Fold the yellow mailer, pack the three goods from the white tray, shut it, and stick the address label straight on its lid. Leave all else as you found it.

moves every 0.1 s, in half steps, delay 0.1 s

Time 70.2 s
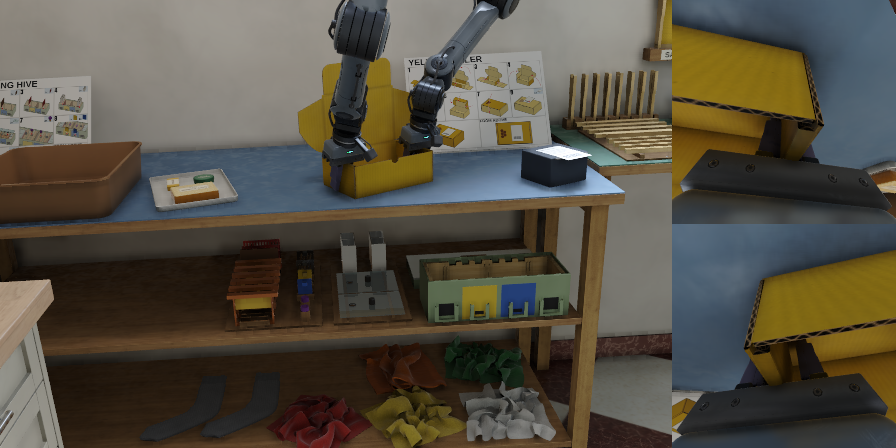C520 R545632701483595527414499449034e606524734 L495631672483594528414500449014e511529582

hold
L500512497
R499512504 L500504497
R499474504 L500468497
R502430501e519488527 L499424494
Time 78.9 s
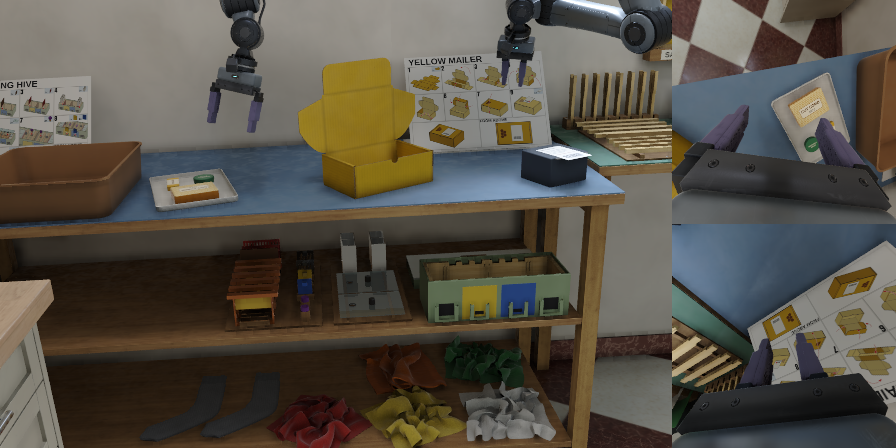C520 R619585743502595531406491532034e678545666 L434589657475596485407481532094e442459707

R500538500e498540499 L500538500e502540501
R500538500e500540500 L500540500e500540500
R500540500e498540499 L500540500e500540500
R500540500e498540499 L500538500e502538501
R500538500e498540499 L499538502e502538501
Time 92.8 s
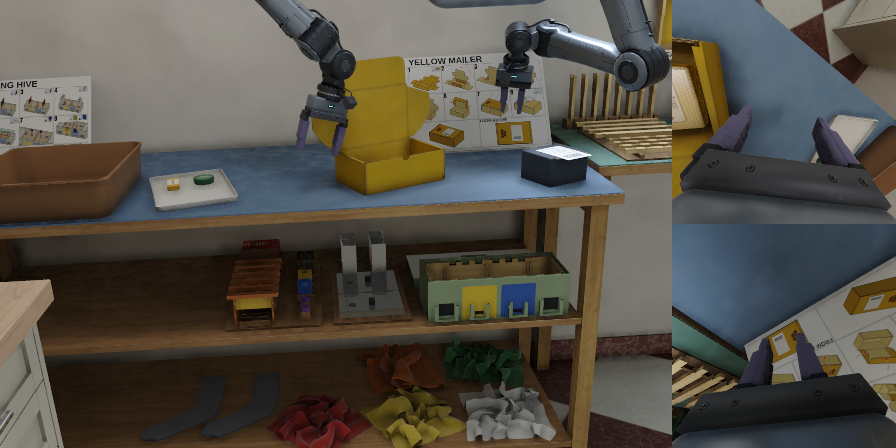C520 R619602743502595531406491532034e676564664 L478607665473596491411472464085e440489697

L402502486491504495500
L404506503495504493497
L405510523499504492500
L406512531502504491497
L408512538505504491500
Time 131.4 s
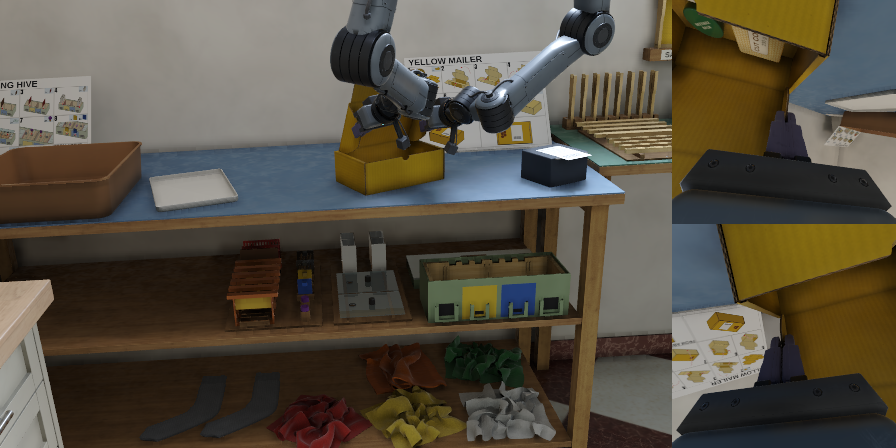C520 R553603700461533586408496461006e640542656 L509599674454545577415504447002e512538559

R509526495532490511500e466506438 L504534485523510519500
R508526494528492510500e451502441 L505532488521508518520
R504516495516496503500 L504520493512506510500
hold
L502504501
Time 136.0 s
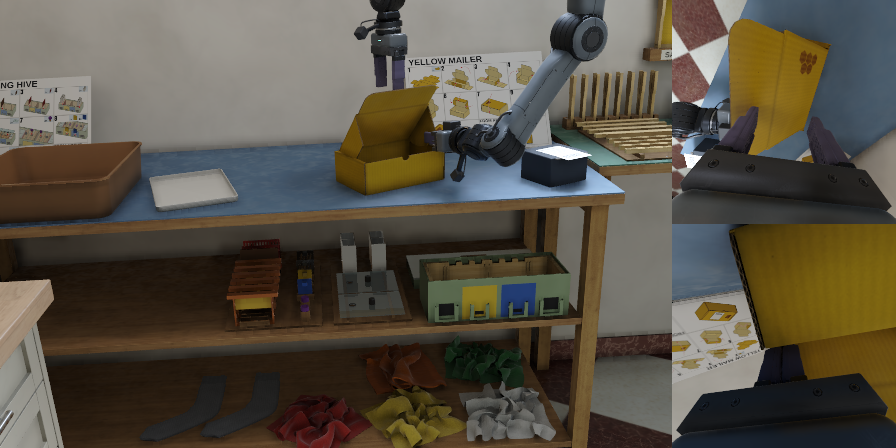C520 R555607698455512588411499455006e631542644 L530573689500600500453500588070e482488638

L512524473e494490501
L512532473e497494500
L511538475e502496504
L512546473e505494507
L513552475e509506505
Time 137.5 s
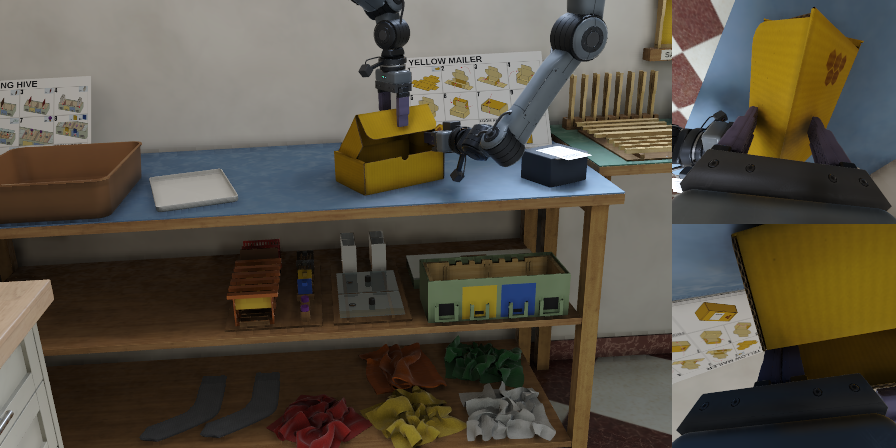C520 R555608698455512588411499454006e631543644 L533593684500600501454499589071e484490639

R499500502500500500508 L507484485
hold
hold
R505500494
R519498461e526502472
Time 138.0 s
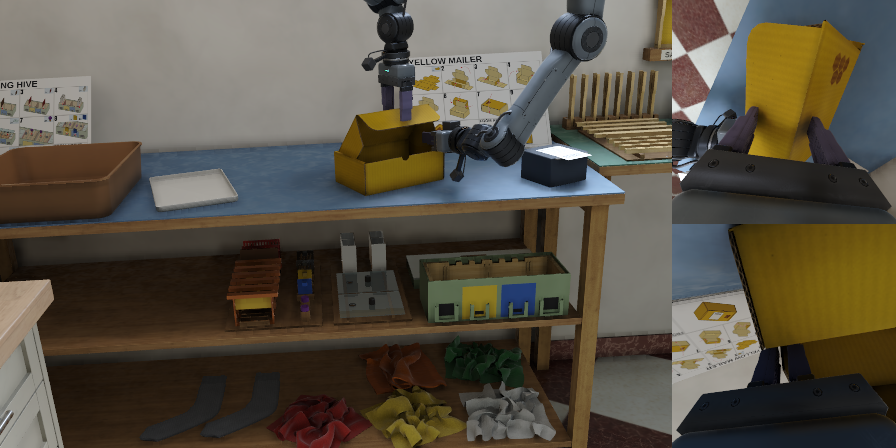C520 R555607698455512588411499454014e632543644 L534591681500600500454500589070e483489638

R534494432e542502447
R536492429e541498445
R531492453e535496459
R533500491501500498500e539498481
R537506528501498498500e541498498
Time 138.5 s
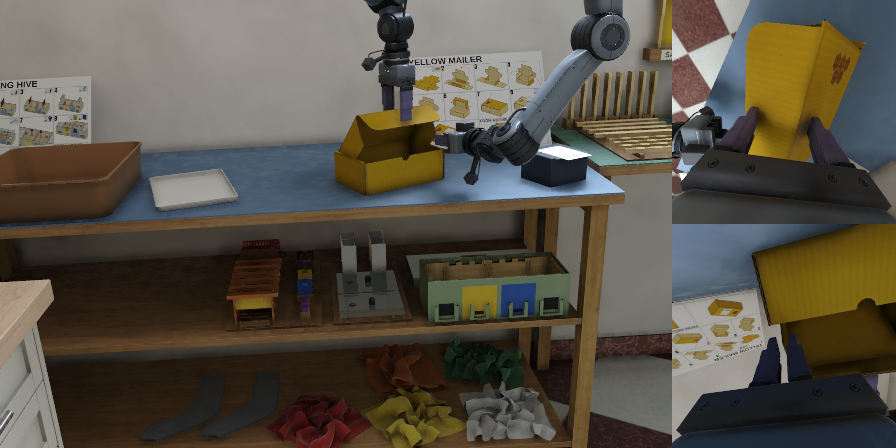C520 R563606684455513588411499454014e643542633 L534591681500600500454500589070e484489639

R510510553e515500510
R482514558
R475514539500500500500
R490516515
R497514503
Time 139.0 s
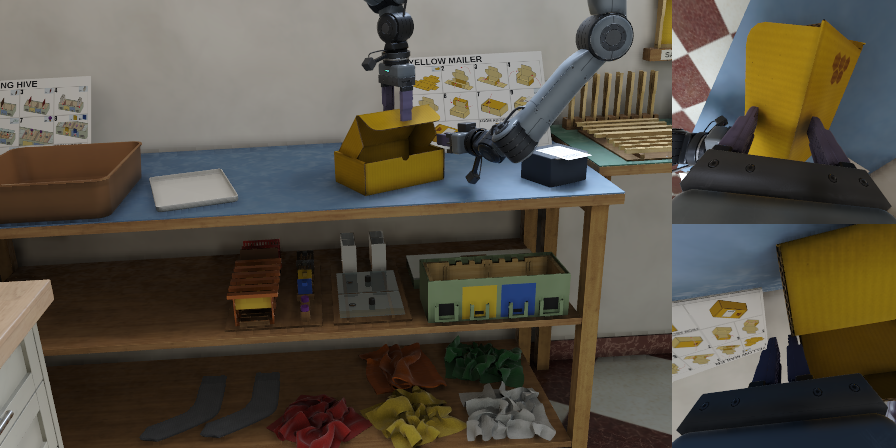C520 R563609696454512588411500454014e640543636 L534591681500600500454500589070e484489639

R499508502
hold
hold
R499508504
hold
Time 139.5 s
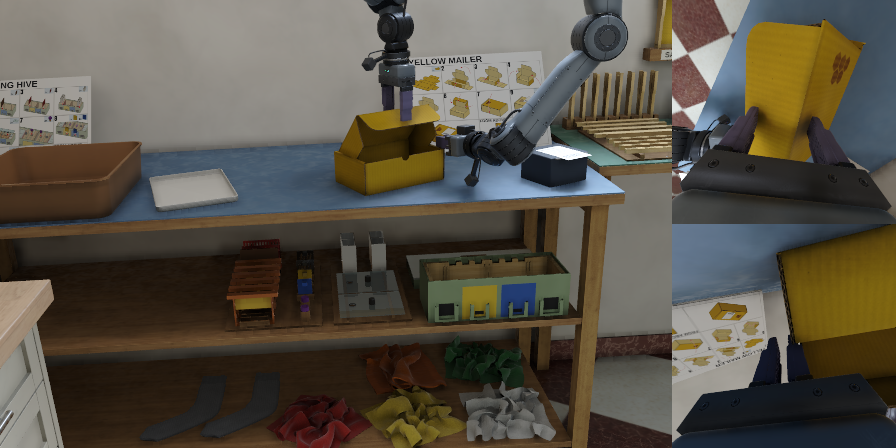C520 R563610696454511588411499454014e639543635 L534591681500600500454500589070e484489639

hold
R499506502 L496516505503498503500
L494530510507498504500
L492534516509498505500
L489532519509500505500
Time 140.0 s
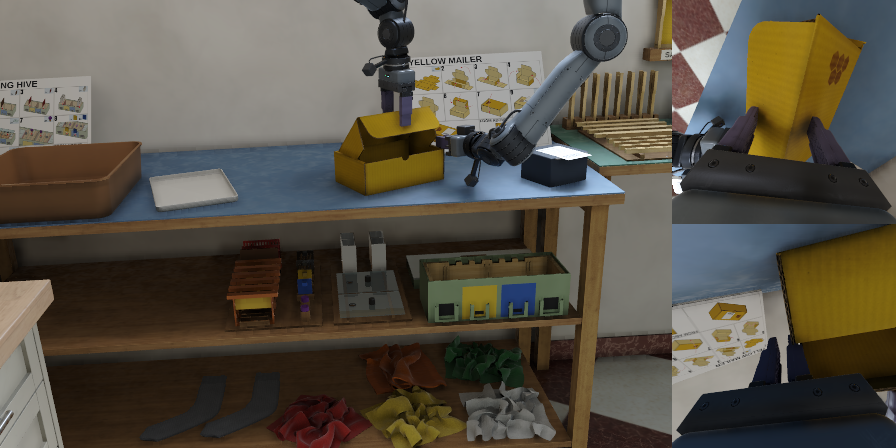C520 R563610696454511588411499454014e639543635 L533596683498600504453496588070e485491638

L492532516510500506500
L493532512512500507500
L496530505515500507500e502512494
L500528500516500508500e501512493
L501526496518500510500e501514493
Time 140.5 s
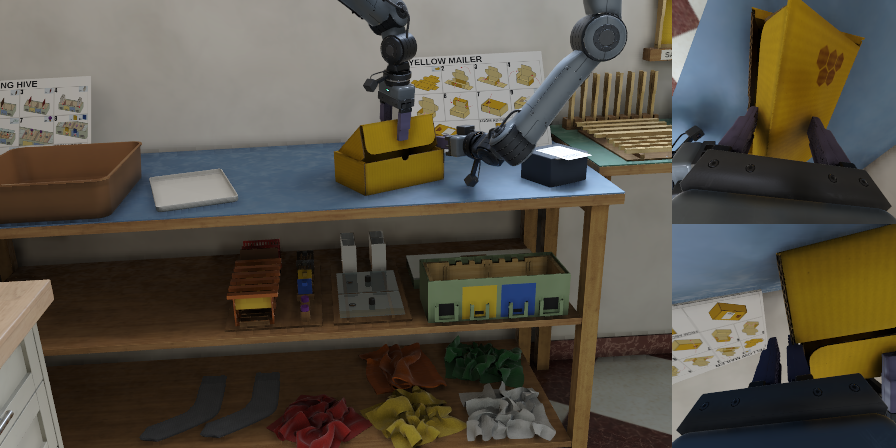C520 R563610696454511588411499454014e639543635 L532603685492599515454483587071e486495637

L502524494516500508500
L504524493515500507500
L506520490510500506509
L512512476502500501500
L519506461494500498500
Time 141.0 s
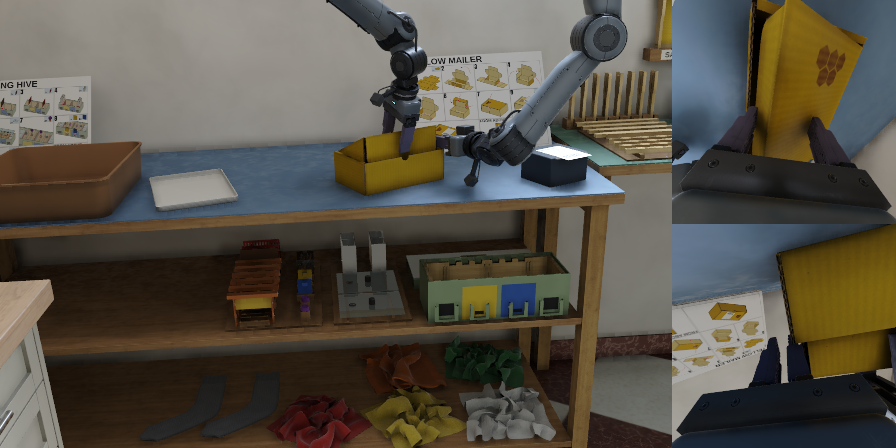C520 R563610696454511588411499454014e639543635 L533608683486595527455470584072e486499635

L520516464491500495500
R502508501 L514530477490502494500
L506532487490502494500
L505526491491500495500
L502522494493500496500
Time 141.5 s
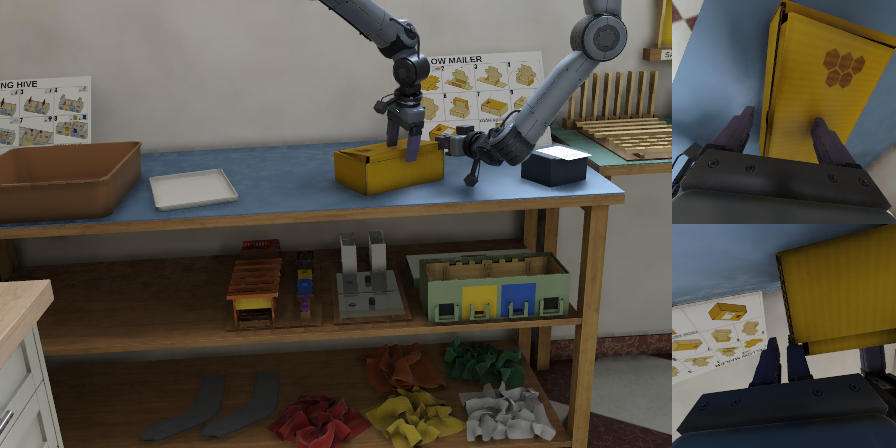C520 R563610696454511588411499454014e639543636 L536614678490597520454477586080e488502634

L503518497
L501510498
hold
hold
L495464512495500496460e489476509
R504504495 L488428529492500494460e479454516
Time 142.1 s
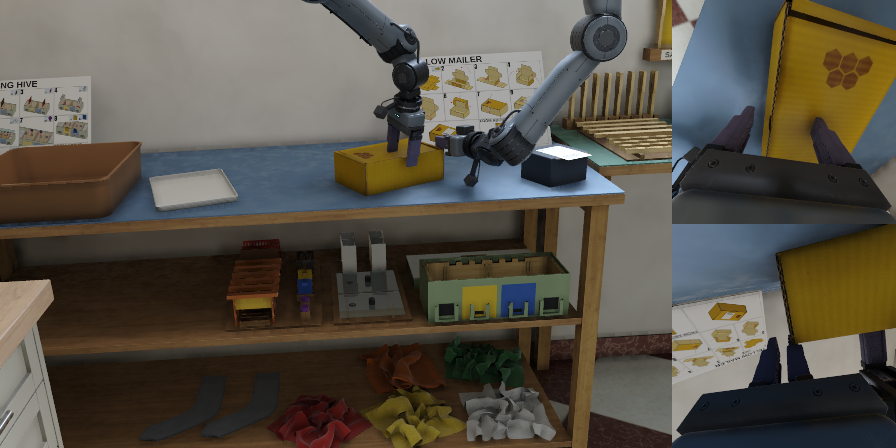C520 R563610696454511588411499454014e639543636 L536615677491598518454480586080e488501634

R517488470 L478424557489500488460e483450520
R537474440496500499500 L478440567484500484500
R558470431491500508500e589486462 L477444574483500483500
R566472440486498517500e594480466 L475448573486502483460
R567474454482498524500 L484468544492500491460
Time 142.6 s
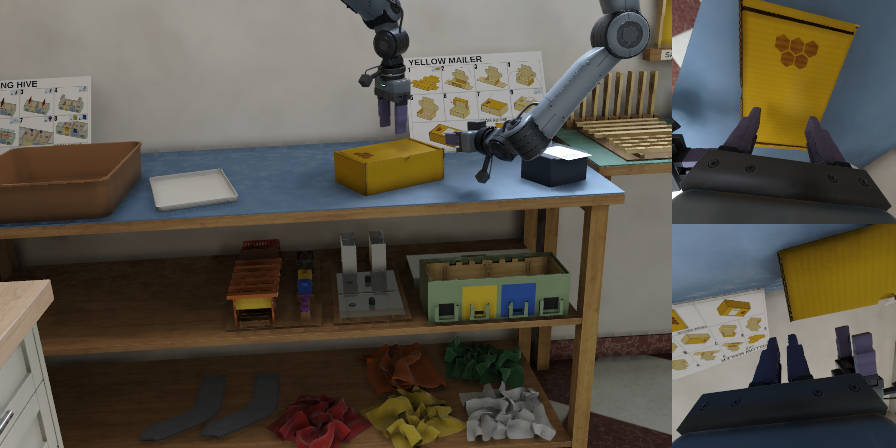C520 R572605684453514587412493454014e657540629 L530596694504600505453497588049e488490641

R564476465480498527516 L497490513497500497471
R564480467478496526500
R563480469478496526500
R563480472478498526500
R561484470477498528500
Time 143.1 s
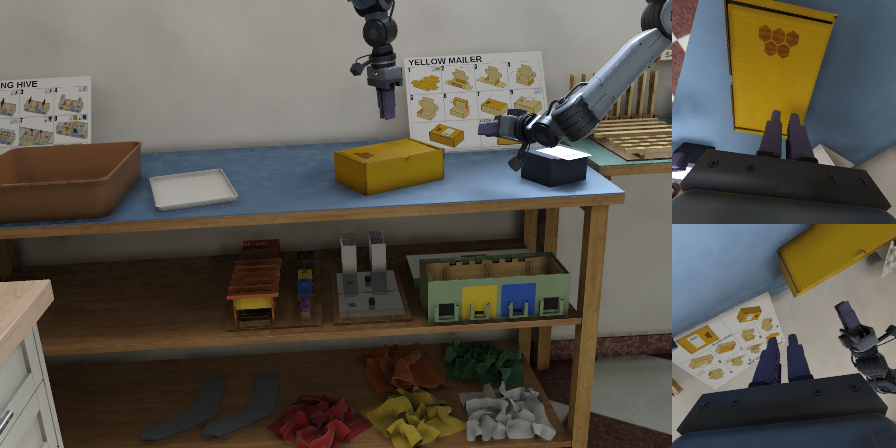C520 R590598674447519582419462456028e680531628 L529594698507600503453501588013e489489642

R564490470478498529500
R564494470480498527500e549468504
R563496469478498526500
R563496472478498526500 L499500502
R564496470478498526500
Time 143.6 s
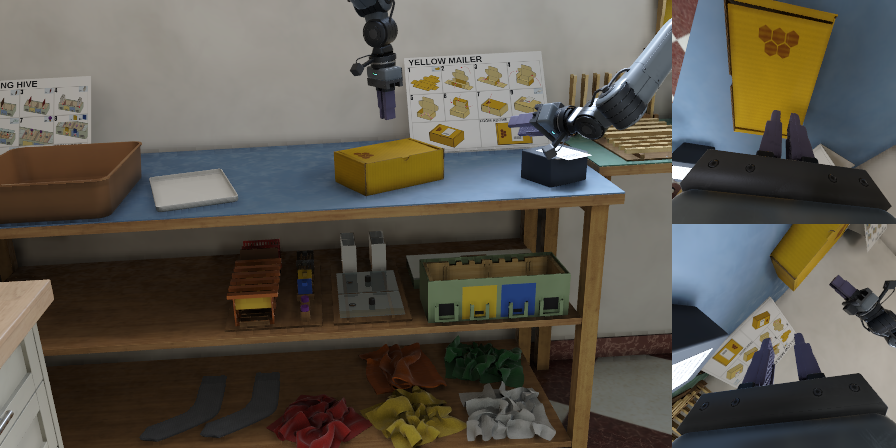C520 R608596665440522577433434466030e694521628 L529594698507600503453501588013e489489642

R564498470478498526500
R563498469478496529500
R561496470478498529500
R563496472478498526500
R561498470478498526500
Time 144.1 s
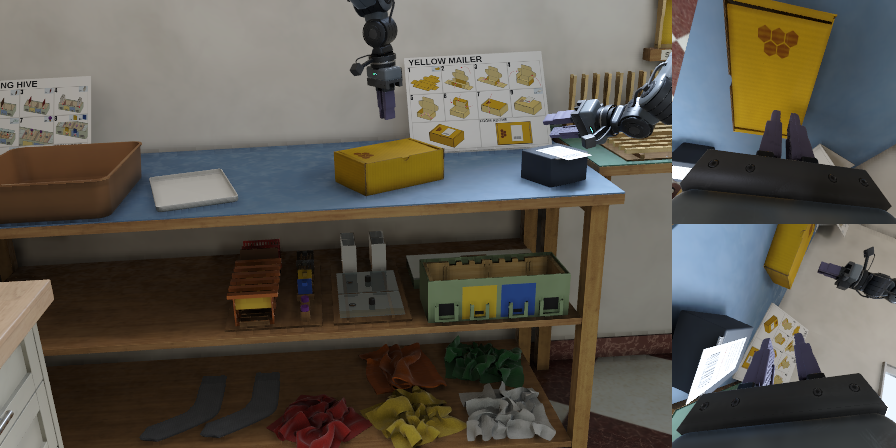C520 R625595657432520571455413481030e702512626 L529594698507600503453501588013e489489642

R559502473477498528500e507486488
R553506477477498528500
R547512482478498526500
R544518485478498526500
R540520486478498526500
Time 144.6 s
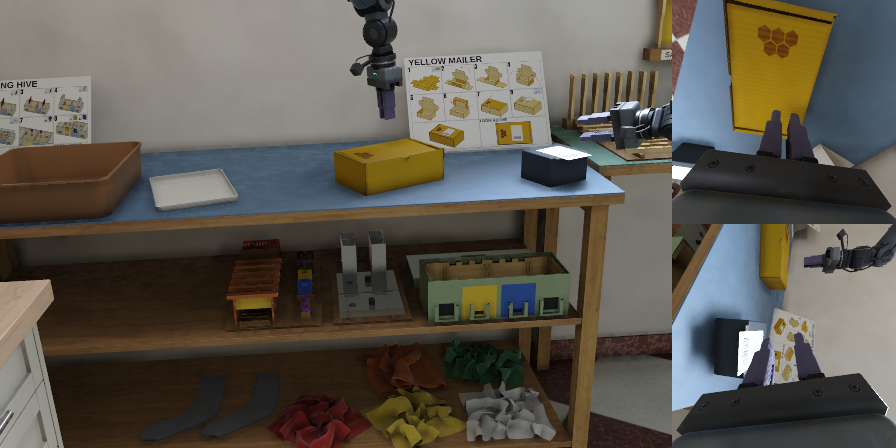C520 R641596650425516565479402501030e701511620 L529594698507600503453501588013e489489642

R536520488481498523500
R522514492487498515500
R508506496495500506500e494498485
hold
hold
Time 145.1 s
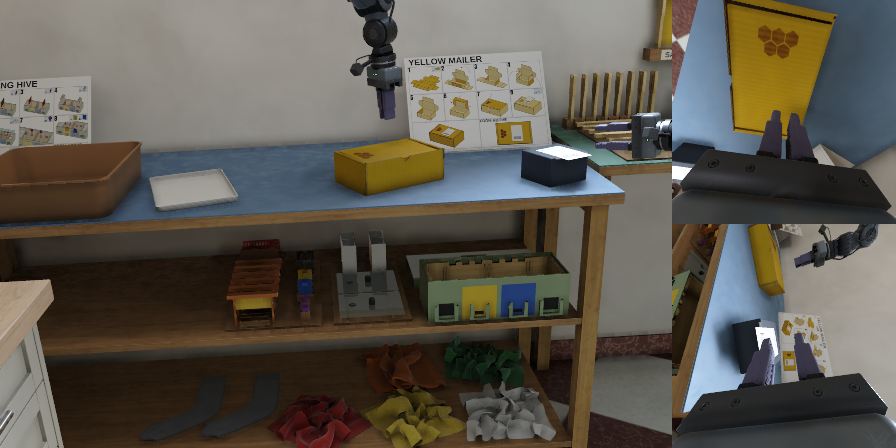C520 R647600648422513562494401513030e697512614 L529594698506600503453501588013e489489642

R500500503
hold
hold
hold
R496524507
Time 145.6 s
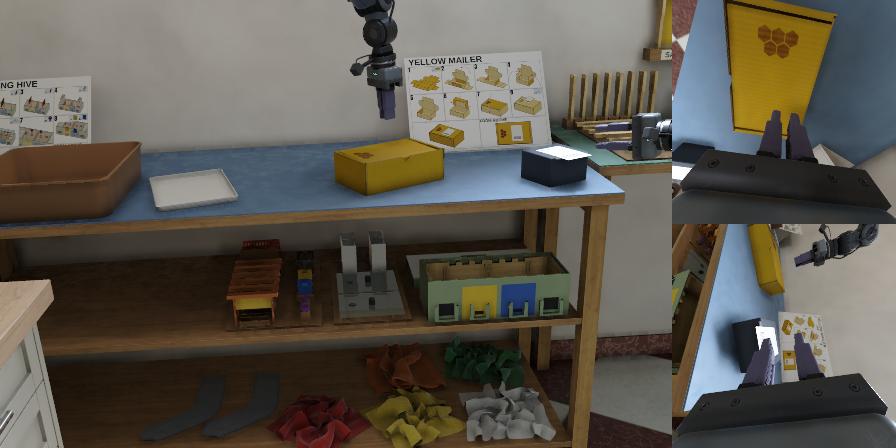C520 R647600648422513562494401512030e698512614 L529594698506600503453501588013e489489642

R494548516
R490556521499498502500
R491552524
R485540534
R478526542
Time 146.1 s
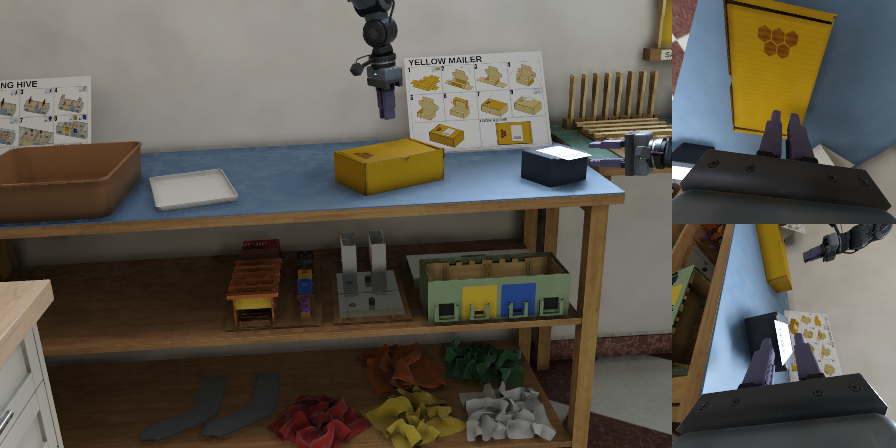C520 R644613654422512561495401513030e685524615 L529594698506600503453501588013e489489642

R481514539
R487506528
R494502513
hold
hold
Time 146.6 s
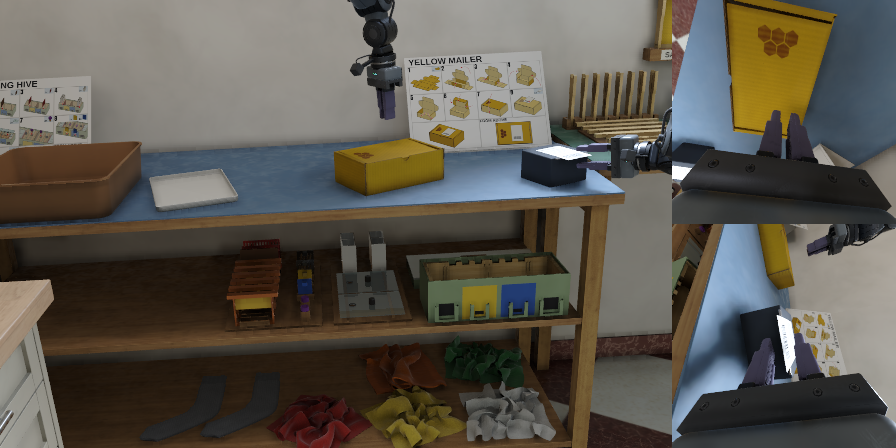C520 R641615661422513561494401513030e685525619 L529594698506600503453501588013e489489642

R500500500500500500470
hold
hold
hold
hold
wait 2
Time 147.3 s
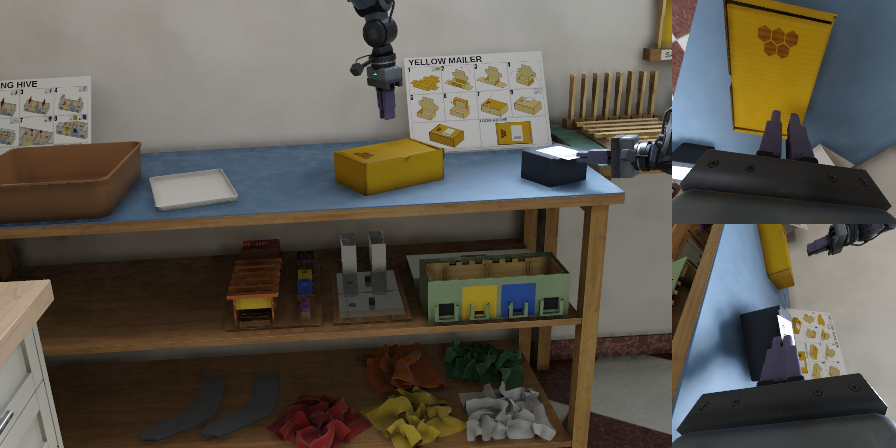C520 R641614661422512561494401512001e685525619 L529594698507600503453501588013e489489642

hold
hold
R510490482
R518474466
R527464452
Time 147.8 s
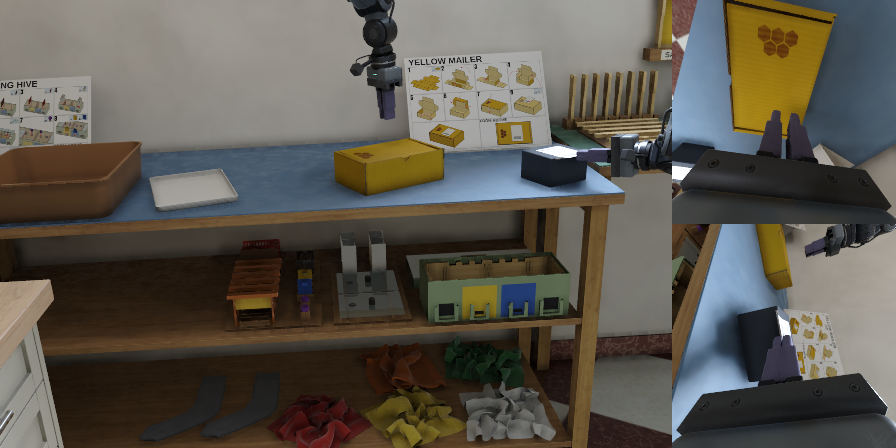C520 R642612659422512561494401512000e688522617 L528594698506600503453500588013e489489642

R522462458e528468485
R519462461e524472486
R513464466e525472489
R470470493
R421476520
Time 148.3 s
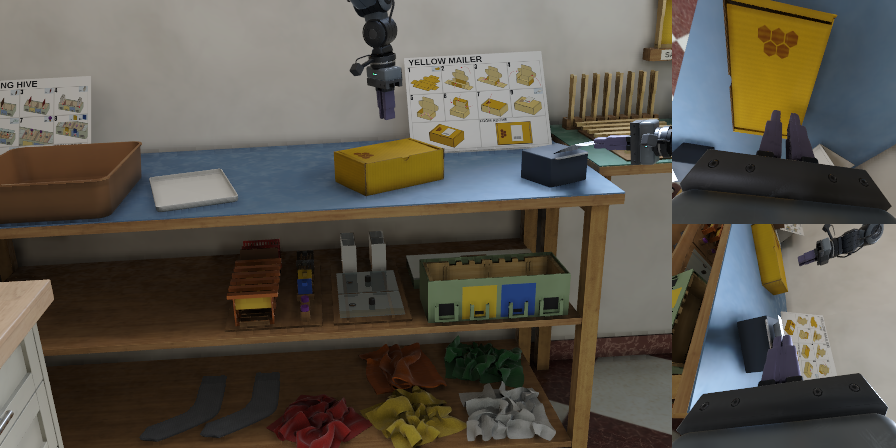C520 R647602648422513561494401513000e697514616 L529594698507600503453501588013e489489642

R401478532502498501500
R400478529
R402482530
R402486530
R399492530500498500500
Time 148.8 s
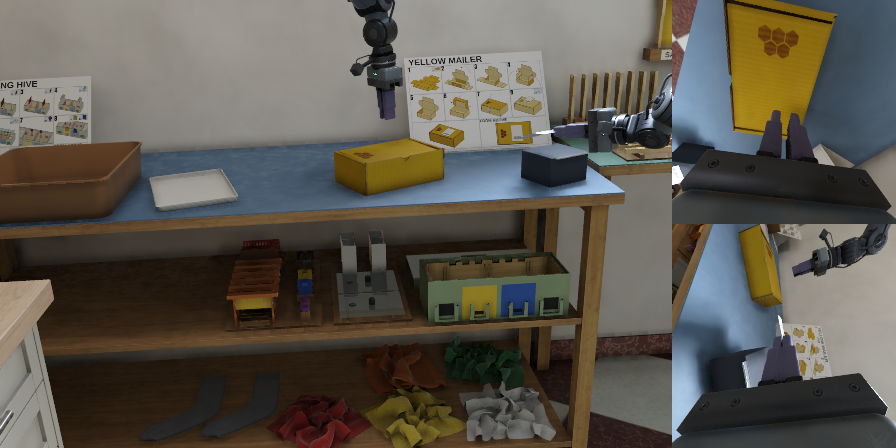C520 R619597657422512561494401512000e699516628 L529594698506600503453501588013e489489642

R401496532
R401496532e470532530
R400498529498498499500
R399498530
R399498530500498500500
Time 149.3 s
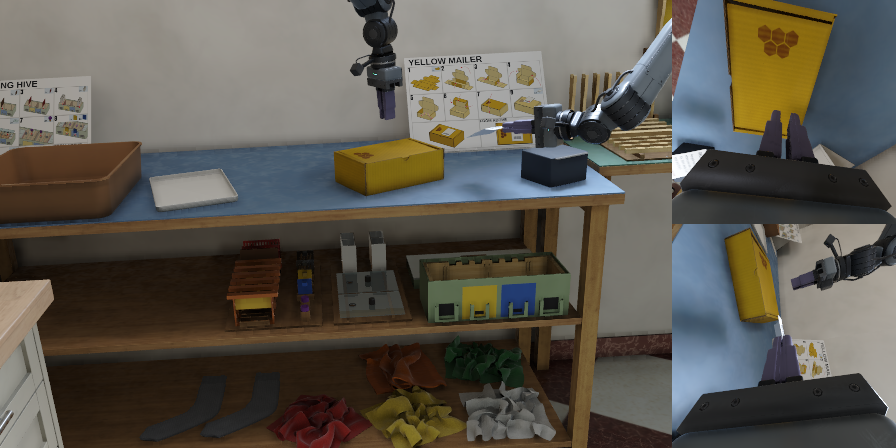C520 R591595666421513560494401513000e689526634 L529594698506600503453501588013e489489642

R401498532
R401500532
R402502530e438534518
R402504530498498499500
R401506532
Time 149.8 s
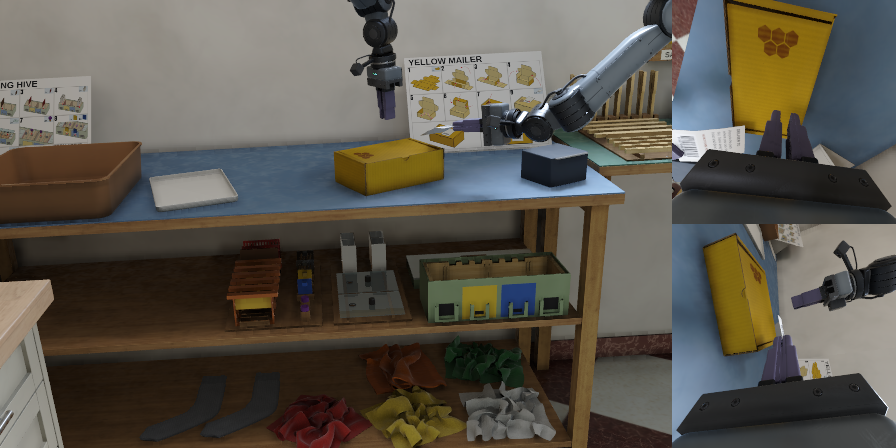C520 R563595674420512559494401512000e672536639 L529594698506600503453501588013e489489642

R402506530
R403506529500498500500
R414504528
R446504518
R479502506
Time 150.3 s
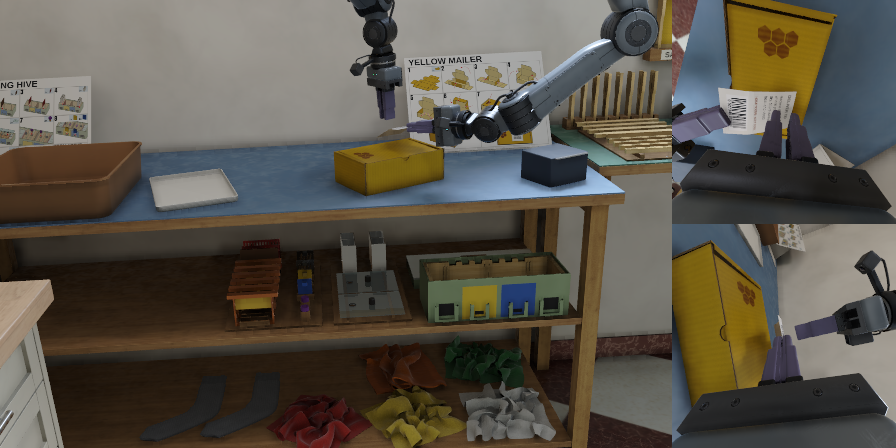C520 R538597683420512558494401512000e653542641 L529594698506600503453500588013e489489642

R497502500
hold
hold
hold
hold
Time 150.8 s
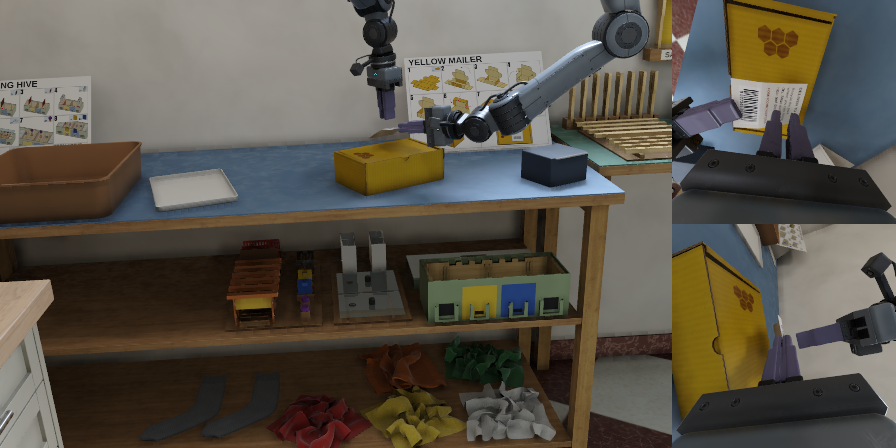C520 R536597683420513558493401512000e652542641 L529594698506600503453501588013e489489642

R500516500
R500532500 L500506500
R501538498 L496532502
R503538497 L496558505502498501500
R505538497 L496570505
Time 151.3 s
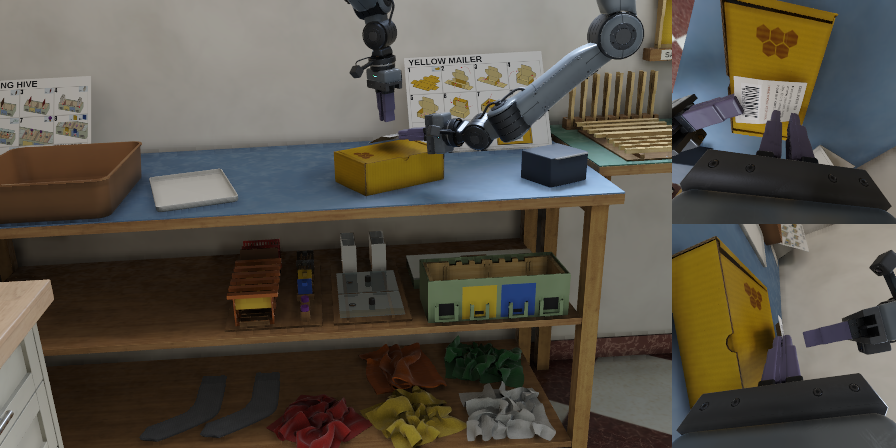C520 R536604683420513558493401512000e647542639 L528599698506600503453500588013e492493643

R505534494 L495568506
R501520496 L496554505
R500506497500500500512 L500538500
Re499500507 L500520500
hold
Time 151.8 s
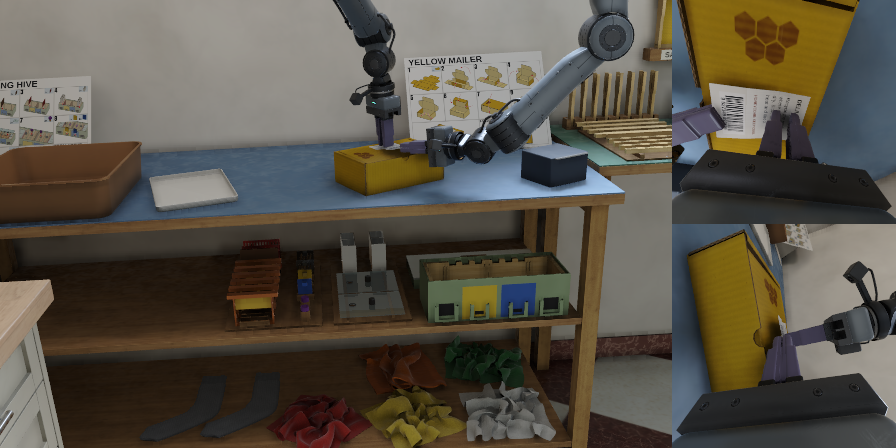C520 R537610682420512558494401512000e643543639 L528613699506600503452500588013e499499643

hold
R505502494
R521500465
R540498434 L501504498
R547490419 L504488495
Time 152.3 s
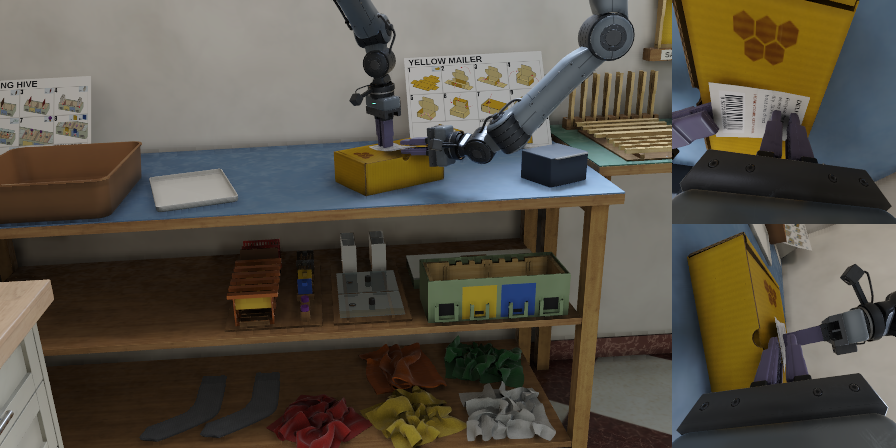C520 R539609678420512558494401512012e648542635 L527613699505600503452500588012e499499643

R540474427 L506474490
R538466433e549486473 L515476473e469484490
R536470439e542486478 L523494457
R522484461 L520514464
R506494487 L510526482
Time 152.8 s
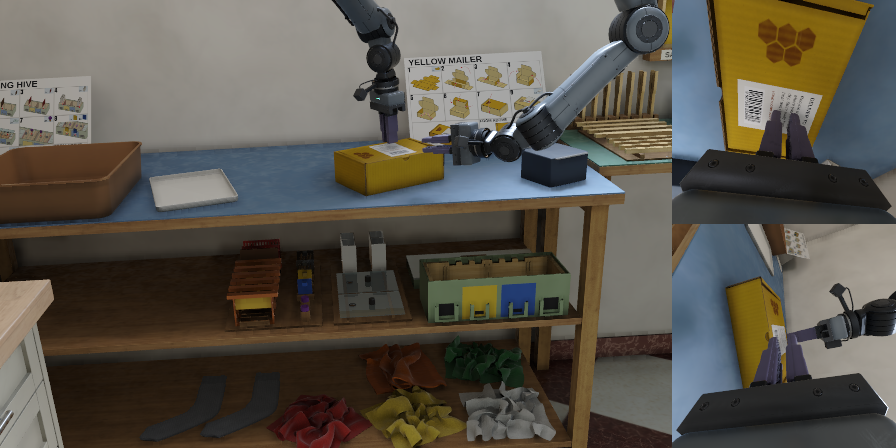C520 R550602658420513558493401513012e659539628 L531610692506600504452500588013e493498640

L501522498
L502516501
hold
L501506498
L503490497
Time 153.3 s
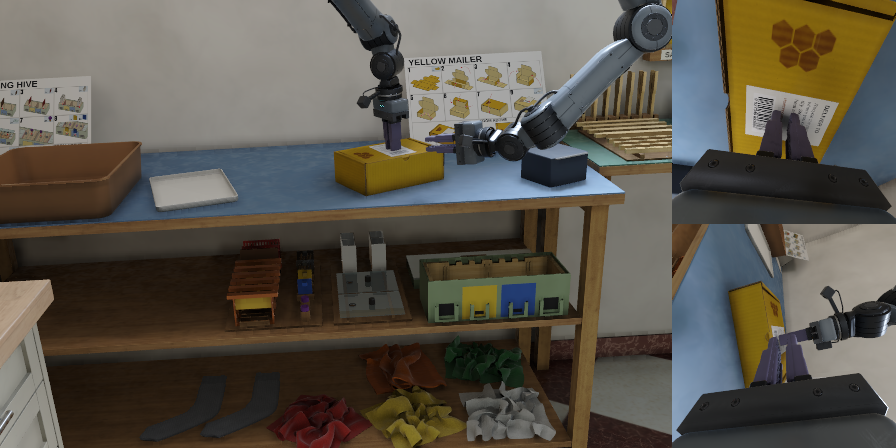C520 R550602658420512558494401512012e659539628 L532613691505600504452500588012e494500640

L505474491
L515476473
L523494457
L521516463
L511526483
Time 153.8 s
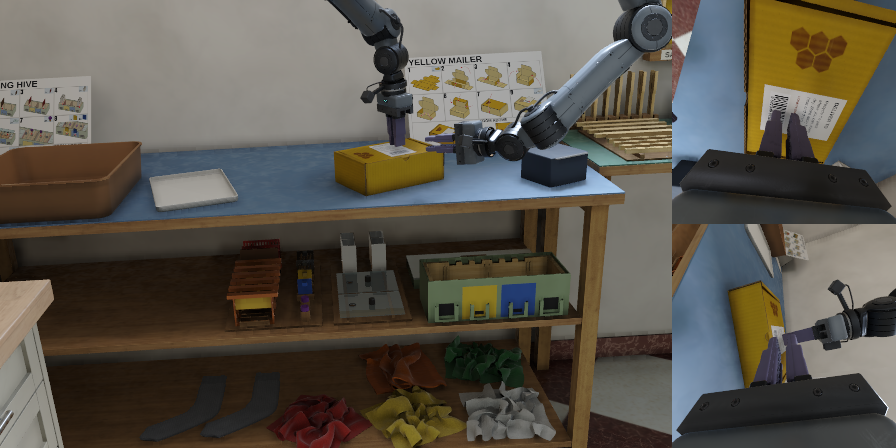C520 R550602658420513558494401512012e659539628 L536610685506600504452500588013e490500637

L503522497
L500516500
L500510500
hold
hold
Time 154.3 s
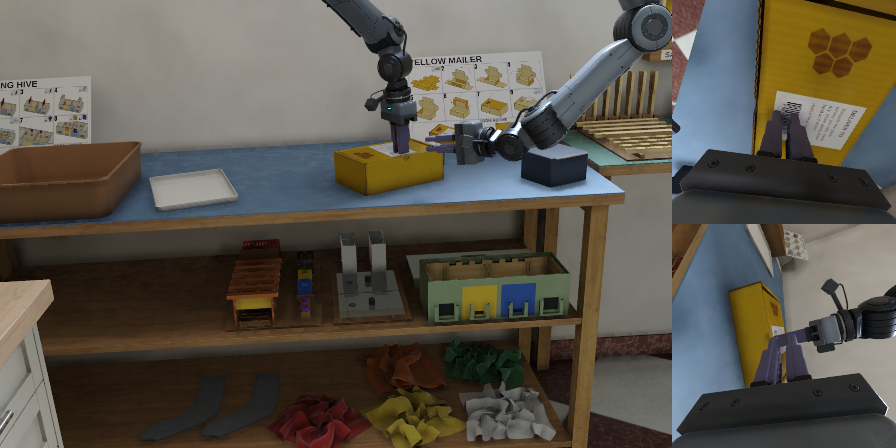C520 R550602658420512558494401512012e659539628 L536613684505600503452500588012e491501636

R515470476500500500540 L498468493500500497500e476480498
R527446452500500500540 L493430481501500496540e448460488
R521462463500500500540 L483428455502500494540e429460464
R505488488500500500540 L471448429502500494540
R497498500500500500540 L466460416504500493540
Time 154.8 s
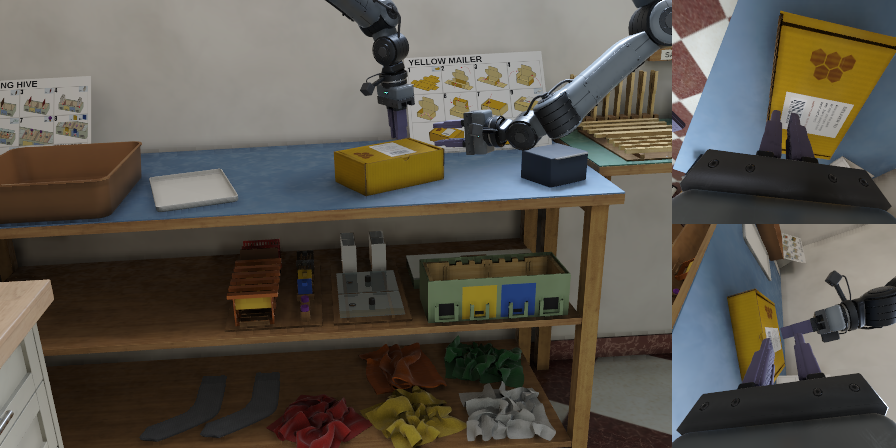C520 R554595651420513558493401513045e667537626 L533600674509599505452500588013e477494629

R500500500500500500540 L467464415504500493540
R500500500500500500540 L468468416504500493540
R500500500500500500534 L472470424504500493540
L483482452501500496540
L494494482500500497540
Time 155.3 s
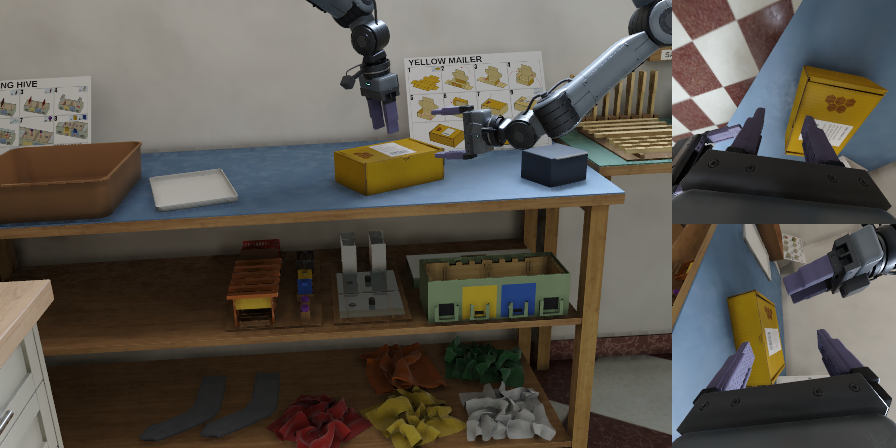C520 R554595651420513558493401513094e667537626 L525592654515599508452500588058e461489608

L500498497500500500536
L498500499500500500500e500496503
Le499494504
hold
hold
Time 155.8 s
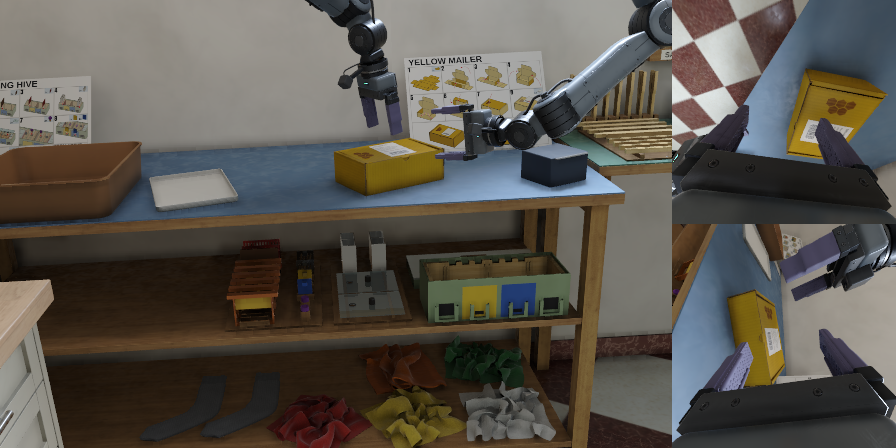C520 R554595651420513558493401513094e667537626 L524591653515598509452500588094e460488608

hold
L500500500
hold
hold
hold
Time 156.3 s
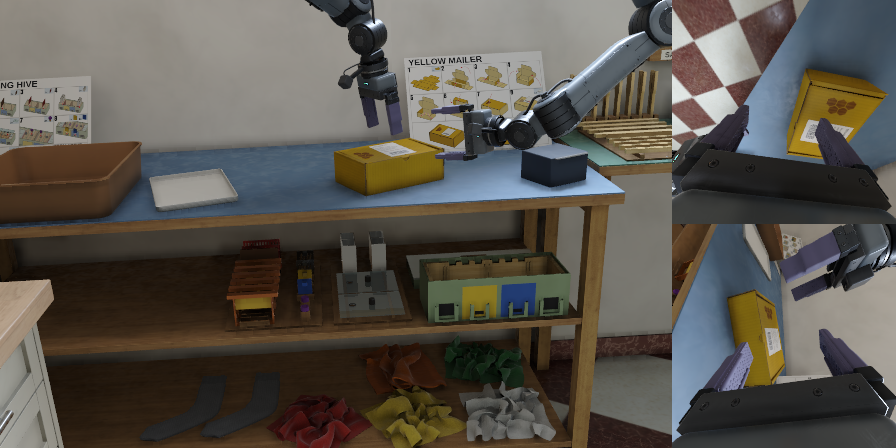C520 R554595651420513558493401513094e667537626 L524591653515598509452500588094e460488608

hold
hold
hold
hold
hold
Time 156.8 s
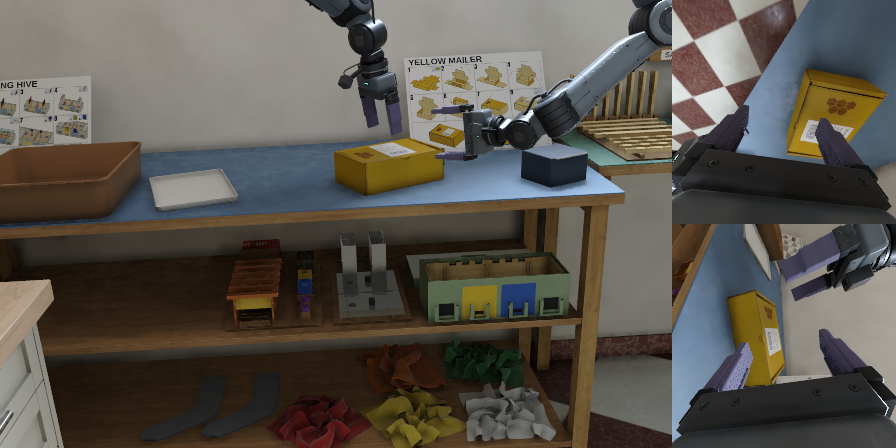C520 R554595651420513558493401513094e667537626 L524591653515598509452500588094e460488608

done
